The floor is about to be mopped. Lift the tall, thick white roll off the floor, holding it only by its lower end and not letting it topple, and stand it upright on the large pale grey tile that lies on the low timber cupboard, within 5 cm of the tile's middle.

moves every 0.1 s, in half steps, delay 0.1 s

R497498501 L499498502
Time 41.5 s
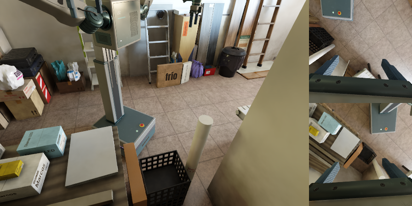C538 R441526419500600500547500588110e353490422 L574562574500600500547500588110e520459628

R504500501503502497500
R514502503508504495500
R539512503524512487500 L497498501
R567524503543524481500
R591536501561534477500
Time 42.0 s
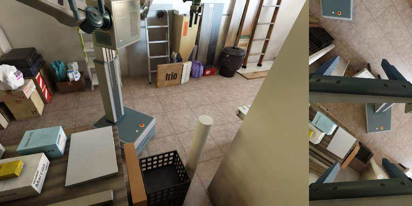C538 R445527420505600508551491586110e354492420 L574562574500600500547500588110e520459628

R605542497574542478500
R606540496579544482500
R599536497579542486500
R590528498575540491500
R583524500573538497500
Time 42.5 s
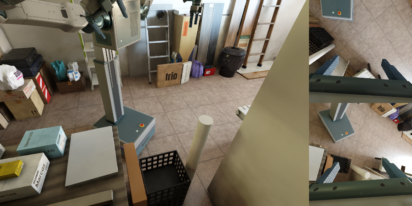C538 R467536418527580554567444548110e365517399 L575562573500600500547500588110e520459628

R579522499570536500500e559652455
R579522499570534502500e558650470
R582522498573532505500e561658479
R585524494578532509500
R591524490583532511500
